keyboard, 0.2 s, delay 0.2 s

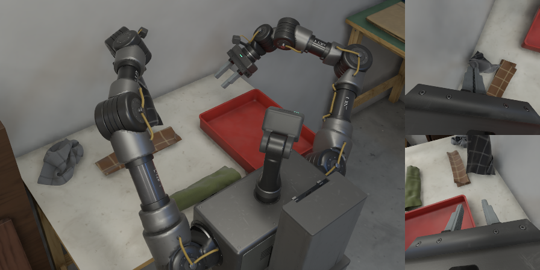R 101 1050 1378, -70 66 -27, -45 -11 89, 42. L -191 953 1286, 3 84 54, 69 38 -61, 2. Base. Camera 1212, 2 69 72, 100 -3 0

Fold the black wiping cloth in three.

R> a19 f7 s3 k1 q1 j1 z5 L> a18 r4 s14 k3 q1 j5 z3
